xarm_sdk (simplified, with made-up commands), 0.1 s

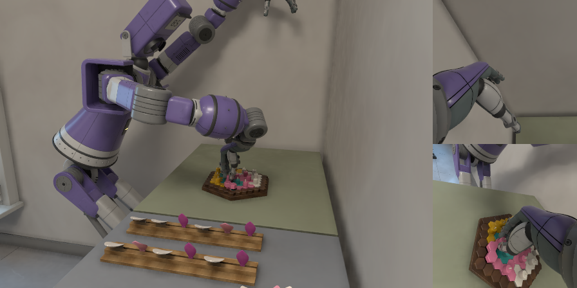R 466 -255 859, 0 2 -100, -54 84 2, 8, tips 15 36 124, 24 59 125, 7 58 126, -10 41 59. L 634 136 1399, 22 -21 -95, -96 -22 -17, 96, tips 15 12 123, 21 -106 124, 4 -106 125, -13 -107 122. Base. Camera 507 -1271 1251, -8 96 -27, 100 9 1
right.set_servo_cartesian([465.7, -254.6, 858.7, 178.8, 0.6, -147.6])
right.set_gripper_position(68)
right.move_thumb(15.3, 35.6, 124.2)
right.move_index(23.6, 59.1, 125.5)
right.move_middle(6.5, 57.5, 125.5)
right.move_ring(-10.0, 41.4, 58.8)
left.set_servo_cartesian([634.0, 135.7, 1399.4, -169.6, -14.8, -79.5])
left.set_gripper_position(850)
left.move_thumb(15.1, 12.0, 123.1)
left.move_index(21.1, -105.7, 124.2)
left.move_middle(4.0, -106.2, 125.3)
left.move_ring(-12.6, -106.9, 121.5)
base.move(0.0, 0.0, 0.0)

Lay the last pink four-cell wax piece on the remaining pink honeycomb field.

right.set_servo_cartesian([465.7, -254.6, 852.7, 178.8, 0.6, -147.6])
right.set_gripper_position(0)
right.move_thumb(15.8, 41.6, 122.3)
right.move_index(22.8, 55.3, 124.3)
right.move_middle(6.4, 54.9, 124.5)
right.move_ring(-10.0, 41.4, 58.7)
left.set_servo_cartesian([633.9, 135.8, 1399.3, -169.6, -14.8, -79.5])
